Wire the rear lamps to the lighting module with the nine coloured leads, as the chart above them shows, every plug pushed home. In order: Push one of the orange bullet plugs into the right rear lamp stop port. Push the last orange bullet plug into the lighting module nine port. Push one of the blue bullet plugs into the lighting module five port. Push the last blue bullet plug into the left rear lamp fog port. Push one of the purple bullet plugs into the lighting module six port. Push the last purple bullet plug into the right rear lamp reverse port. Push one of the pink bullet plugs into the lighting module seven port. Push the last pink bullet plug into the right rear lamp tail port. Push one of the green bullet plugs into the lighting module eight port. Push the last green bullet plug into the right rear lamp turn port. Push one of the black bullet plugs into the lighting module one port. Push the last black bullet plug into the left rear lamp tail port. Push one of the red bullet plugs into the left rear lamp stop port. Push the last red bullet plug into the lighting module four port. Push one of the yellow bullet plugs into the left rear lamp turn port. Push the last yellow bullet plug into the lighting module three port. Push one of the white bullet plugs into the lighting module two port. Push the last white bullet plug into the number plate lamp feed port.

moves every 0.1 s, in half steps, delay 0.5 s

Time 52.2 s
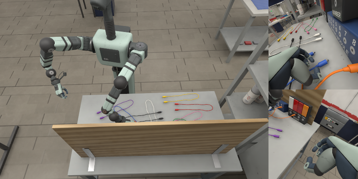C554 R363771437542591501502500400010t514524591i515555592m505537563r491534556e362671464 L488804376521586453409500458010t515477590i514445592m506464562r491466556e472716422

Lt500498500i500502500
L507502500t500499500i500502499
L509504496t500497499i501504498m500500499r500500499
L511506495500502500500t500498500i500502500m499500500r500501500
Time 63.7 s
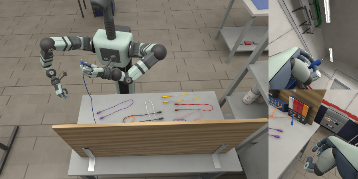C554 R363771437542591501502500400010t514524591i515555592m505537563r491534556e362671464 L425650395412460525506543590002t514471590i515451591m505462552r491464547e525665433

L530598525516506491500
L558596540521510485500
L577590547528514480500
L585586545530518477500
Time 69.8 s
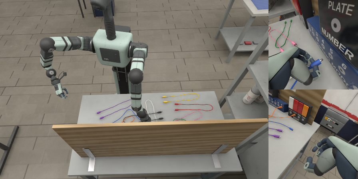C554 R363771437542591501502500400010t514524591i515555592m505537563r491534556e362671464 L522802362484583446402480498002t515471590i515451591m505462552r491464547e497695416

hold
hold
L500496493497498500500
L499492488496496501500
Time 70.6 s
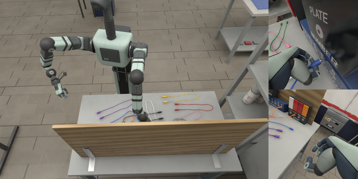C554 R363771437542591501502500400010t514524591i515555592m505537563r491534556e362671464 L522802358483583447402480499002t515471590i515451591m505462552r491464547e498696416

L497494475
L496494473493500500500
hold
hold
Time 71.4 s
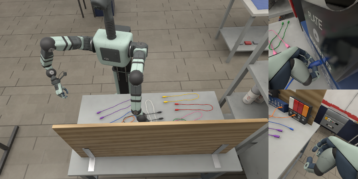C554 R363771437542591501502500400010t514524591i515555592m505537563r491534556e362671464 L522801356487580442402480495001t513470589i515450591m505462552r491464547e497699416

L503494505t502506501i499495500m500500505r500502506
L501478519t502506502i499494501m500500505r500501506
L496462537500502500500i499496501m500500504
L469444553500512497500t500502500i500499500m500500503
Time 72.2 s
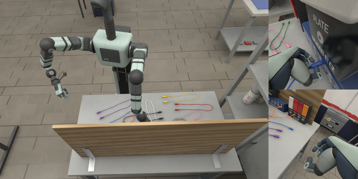C554 R363772437542591501502500400010t514524591i515555592m505537563r491534556e362671464 L522797359486579441402480496010t515476591i515444592m505464561r491466555e497693417

L372506533500558490500
L374506532499562491500e451506517
L372506533499562491500e469506512
L374506532497562492500e483508504
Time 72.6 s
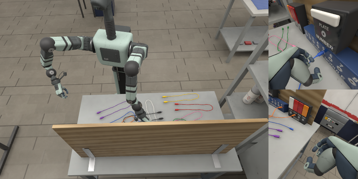C554 R363771437542591501502500400010t514524591i515555592m505537563r491534556e362671464 L504789371475581447403483520010t514477591i515444591m505464562r491466555e487682422

L373506531497562492500e492514499
L370506530495562493500e501518492
L370506530494560495500e498518494
L373508531494556495500e494524495
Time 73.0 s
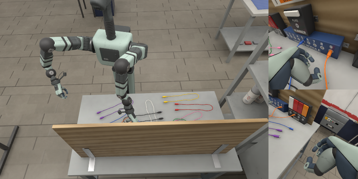C554 R363772437542591501502500400010t514524591i515555592m505537563r491534556e362671464 L480790377462583459417489554010t514477591i515444591m505464562r491466555e477682426

L375514531494550495500e493536490
L391526525495538496500e492554486
L415540518496524498500e489562488
L448550510498512501500e487564492
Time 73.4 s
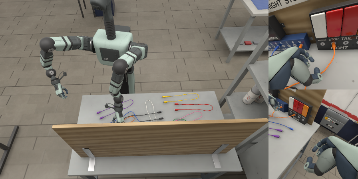C554 R363771437542591501502500400010t514524591i515555592m505537563r491534556e362671464 L452792384453585476447495585010t514477591i515444591m505464562r491466555e474684426

L476548504e496560491
L494532502
L503510500500500500500
hold
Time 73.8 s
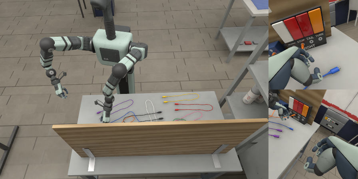C554 R363771437542591501502500400010t514524591i515555592m505537563r491534556e362671464 L426798390451586489478500597010t514477591i515444591m505464562r491466555e472694424

L502498503
hold
hold
L503500500
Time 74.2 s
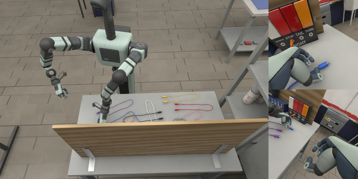C554 R363771437542591501502500400010t514524591i515555592m505537563r491534556e362671464 L422805390450586490480500598010t514477591i515444591m505464562r491466555e471702423

L503500500
hold
hold
L500500500t500497499i500503500
L497504500500502500500t500496499i500504499m500500499
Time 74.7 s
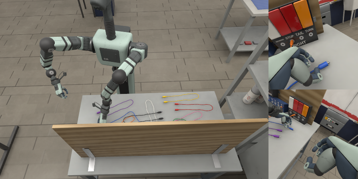C554 R363771437542591501502500400010t514524591i515555592m505537563r491534556e362671464 L422805390450586490480500598010t514477591i515444591m505464562r491466555e471702423

L494506499t501499500i500501500m500499500
L493506500498502501500t501500500i500502500m500499500
L493506500498502501500t501495498i501506498m500500499r500500498
L493506500t500499500i500501500m500501500r500501500
L494506499501502502500t500497499i501503499r500500499e502514496
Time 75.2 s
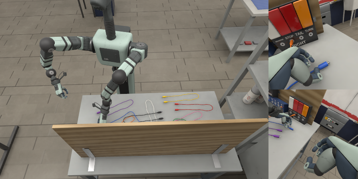C554 R363771437542591501502500400010t514524591i515555592m505537563r491534556e362671464 L422805390450586490480500598007t514475590i515447591m505464562r491466555e471703423

L494506499t499502501i499497501m500500501r500500501e507514495
L496506498500502500500e508516494
L498506501e511516495
L501508502
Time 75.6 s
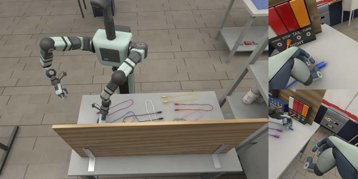C554 R363771437542591501502500400010t514524591i515555592m505537563r491534556e362671464 L420807390450586490482501598003t515472589i515450590m505463561r491466554e470704423

L501510502
L501508502
L501508502
L501508502
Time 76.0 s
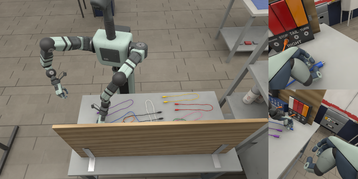C554 R363771437542591501502500400010t514524591i515555592m505537563r491534556e362671464 L418808389449586491483500599005t514473590i515448591m505463562r491466555e471707423

L501508502
L503498500
hold
L503498500
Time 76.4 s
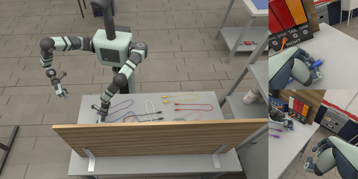C554 R363771437542591501502500400010t514524591i515555592m505537563r491534556e362671464 L418811389449586491483500599006t514474590i515447591m505463562r491466555e472709422

hold
hold
hold
hold
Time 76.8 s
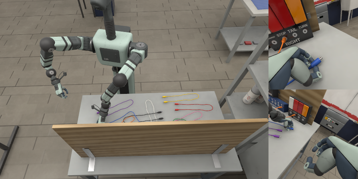C554 R363771437542591501502500400010t514524591i515555592m505537563r491534556e362671464 L418811389449586491483500599006t514474590i515447591m505463562r491466555e472710422

Lt500497500i500502500
Lt500494500i500504500
Li500505500
Lt500497499i500503499
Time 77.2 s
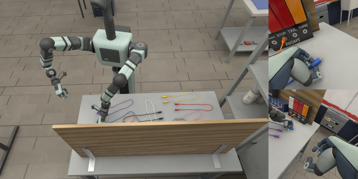C554 R363771437542591501502500400010t514524591i515555592m505537563r491534556e362671464 L418811389449586491483500599006t514474590i515447591m505463562r491466555e472710422

Lt501493496i502507496m500500498r500500498
Lt502488493i503512493m500500497
Lt501491496i501508496r500500497
Lt500495498i499505498m500500497
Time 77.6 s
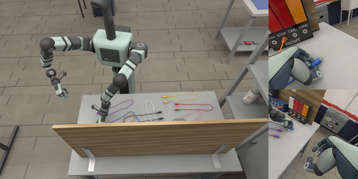C554 R363771437542591501502500400010t514524591i515555592m505537563r491534556e362671464 L418811389449586491483500599003t514472591i515448592m505463562r491466555e472710422

Lr500500498
Lt501495498m500500497r500500498
Lr500500498
hold
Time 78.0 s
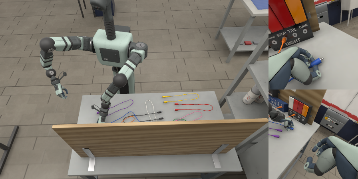C554 R363772437542591501502500400010t514524591i515555592m505537563r491534556e362671464 L418811389449586491483500599001t515470590i518450592m505463560r491466554e472710422

Lm500500498r500499498
L501492502t501493497i501507497m500500498r500499498
L502470503t501492496i501509495m500500498
L508442501t501491496i502509495m500499498r500499498
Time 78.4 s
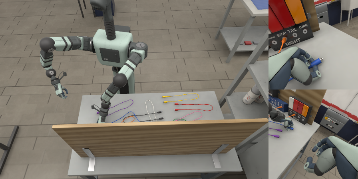C554 R363771437542591501502500400010t514524591i515555592m505537563r491534556e362671464 L418811389449586491483500599002t514471590i515449592m505463557r491466551e472710422

L527416500
L548402498501496502500r500499499
L570404499501488502500t502490495i502510495
L585414499501482502500t502488494i502511494
L594422498504478502500t503486493i502513493
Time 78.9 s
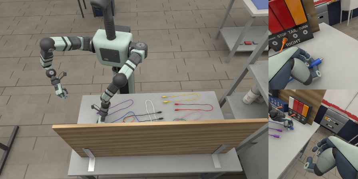C554 R363772437542591501502500400010t514524591i515555592m505537563r491534556e362671464 L418809389450586491483500599002t514471590i515449592m505463554r491465548e472708422

L598428497504474502500t503485492i502515491
L603434497504472502500t503483490i502516489
L605438497502472503500t503482489i504518489
L607440496504472502500
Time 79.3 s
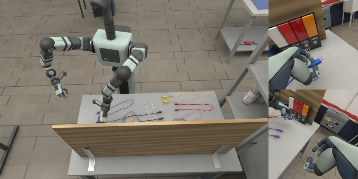C554 R363771437542591501502500400010t514524591i515555592m505537563r491534556e362671464 L427791389449586489479500598002t514470590i516450592m505462553r491464547e481691421

L608442498504472502500i503518488
L608444498502470503500
L608448498503468505500t503486493i503514492m500500499
L611458495503468505500t503486492i502515491
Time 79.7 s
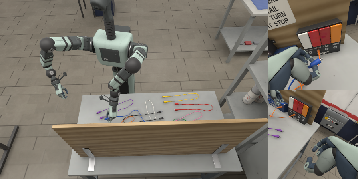C554 R363771437542591501502500400010t514524591i515555592m505537563r491534556e362671464 L450774387451585481460497591001t514469590i516450591m505462553r491464547e499673424

L616468495502468503500t502490495i502510494r500499499
L619480495502468503500t502492496i502508495
L620490494502466503500
L619504495502466503500
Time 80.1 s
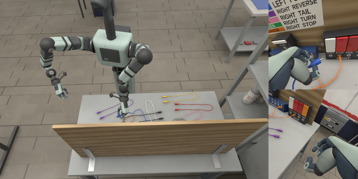C554 R363771437542591501502500400010t514524591i515555592m505537563r491534556e362671464 L469764386453584474444494583001t514469589i516450592m505462553r491464547e511666429

L619516495502468503500e578530524
L616528495502468506500
L614538496502468506500
L611546495501468504500
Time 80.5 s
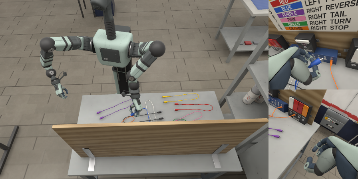C554 R363771437542591501502500400010t514524591i515555592m505537563r491534556e362671464 L493756385457583465427491567001t514470590i516449592m505462552r491463546e529661438

L609550495500468503500
L607552496500468503500
L607552496501470504500
L607552496501470504500e538550512
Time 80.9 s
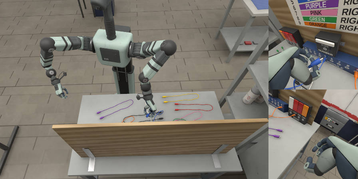C554 R363771437542591501502500400010t514524591i515555592m505537563r491534556e362671464 L520760383464583456412486545002t514470590i517449591m505462552r491463546e549669445

L609550495500472503500
L609552495500472503500
L606552494498474504500
L604556491498476504500t502490495i500511495m500500501r500501501
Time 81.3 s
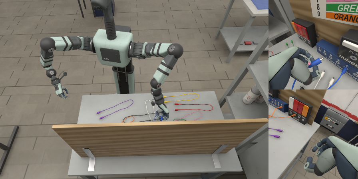C554 R363771437542591501502500400010t514524591i515555592m505537563r491534556e362671464 L541770381472582450405484527002t515470590i517449591m505462552r491463546e556676447

L601558488498480501500t503488494i501512494
L592560482500488500500t503486492i503514492
L576558476t502484491i503515491
L545550471t502482489i503517489
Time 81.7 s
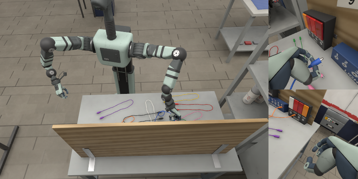C554 R363771437542591501502500400010t514524591i515555592m505537563r491534556e362671464 L566782379481581445402480505002t515470590i517449591m505462552r491463546e564688449

L518540470
L502522482i504518488
hold
L497496502t503487493i503514492m500500499
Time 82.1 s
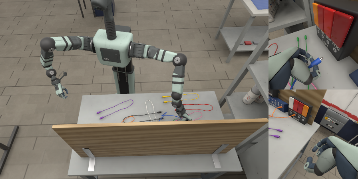C554 R363771437542591501502500400010t514524591i515555592m505537563r491534556e362671464 L587795376486581443402479494001t515470590i515450591m505462553r491464547e564699445

Lt502491496i502510495r500499499
Lt502493497i502509496
L499498498t501492497
L498498487503502500500
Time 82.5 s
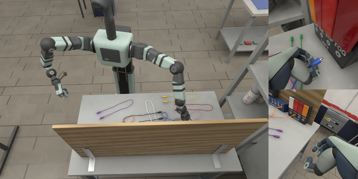C554 R363771437542591501502500400010t514524591i515555592m505537563r491534556e362671464 L591803371486581443402479494001t515469589i515450591m505462553r491464547e561705440

L499496474507508500500
L497496468510510500500
L496498466510510500500
L498498472
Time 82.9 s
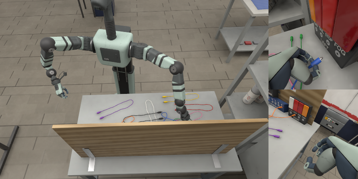C554 R363771437542591501502500400010t514524591i515555592m505537563r491534556e362671464 L591802371486581443402479494002t516470590i515449592m505462552r491463546e561705439

L499496481
L499496488
L500496493
hold
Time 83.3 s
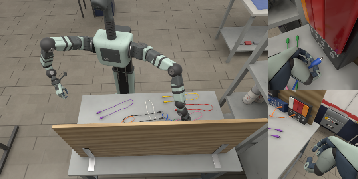C554 R363771437542591501502500400010t514524591i515555592m505537563r491534556e362671464 L590802365483584448402479498002t516470590i516449592m505462552r491463546e556707434

hold
L497494495497498500500t501491496i501509495m500500501r500501501
L496490491494496499500
L495488486493496500500t502490495i502510494
